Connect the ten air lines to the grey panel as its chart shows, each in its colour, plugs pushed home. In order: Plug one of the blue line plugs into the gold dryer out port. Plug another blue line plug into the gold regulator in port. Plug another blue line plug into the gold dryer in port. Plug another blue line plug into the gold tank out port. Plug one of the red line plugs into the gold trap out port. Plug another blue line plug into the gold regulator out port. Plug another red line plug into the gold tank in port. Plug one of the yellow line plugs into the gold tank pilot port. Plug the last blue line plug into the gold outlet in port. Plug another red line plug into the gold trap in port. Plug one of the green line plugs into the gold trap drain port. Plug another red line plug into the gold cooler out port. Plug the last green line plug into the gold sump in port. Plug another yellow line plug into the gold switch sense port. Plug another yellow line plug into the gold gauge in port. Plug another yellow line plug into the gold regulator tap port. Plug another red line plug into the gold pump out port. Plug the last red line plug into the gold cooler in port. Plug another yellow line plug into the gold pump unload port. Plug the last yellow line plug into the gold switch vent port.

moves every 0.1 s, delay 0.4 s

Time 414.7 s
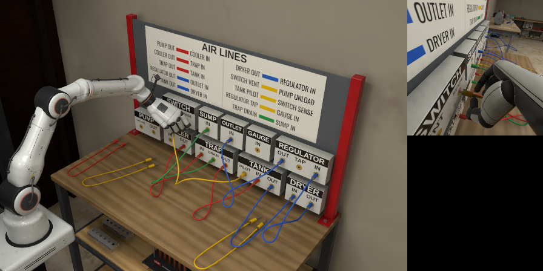C532 R476760686531588537576501435006t525547654i525587656m509562604r486557593l469555584e368682600

Rt500504500i501495500
Rt500503500i501494500
Ri501494500
Rt500498500i500494500
Ri500494500
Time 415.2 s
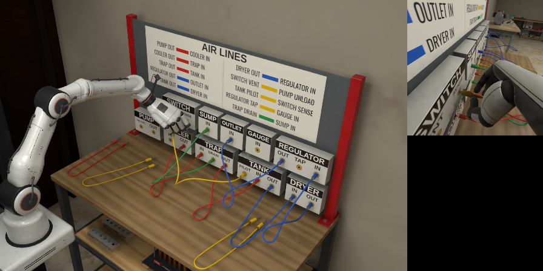C532 R476760686531588537576501435002t524550655i525585657m509561605r486557594l470555584e368682600

Rt500500499i500498499
Rt501506498i501496497m500501498r500500498l500500499
Rt501511495i502492494m500500495r500500496l500500496
Rt501514494i502489493r500500496l501500496
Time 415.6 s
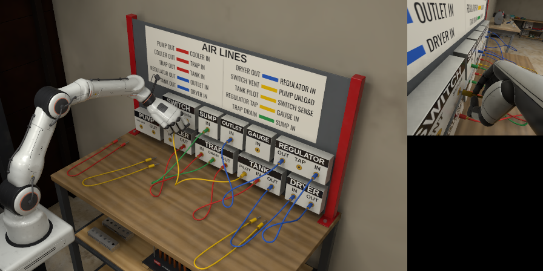C532 R476760686531588537576501435000t524551655i526579657m509561605r486557594l470555584e368682600

Rm500500495r500500496l501501496
Rt501511496i502491495m500500495r500500496l501501496
Rt501507497i501494497r500500496
Rt501505498i501495498m500500496r499501496l500501497
